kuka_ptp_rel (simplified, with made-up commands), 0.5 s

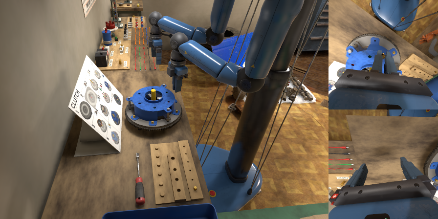R joints 22 -2 108 0 -106 -34, 395 -343 165, 0 0 -100, -20 98 0, 94. L joints -43 -3 110 0 -108 65, 322 -8 172, 0 1 -100, -37 93 1, 12. Torso joints 836. Base. Camera 476 855 742, -9 -78 -63, -99 10 1

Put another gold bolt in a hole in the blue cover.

L: PTP_REL {A1 -3.31, A2 2.90, A3 -11.54, A4 0.11, A5 8.56, A6 4.79}
L: GRIP(0.0)
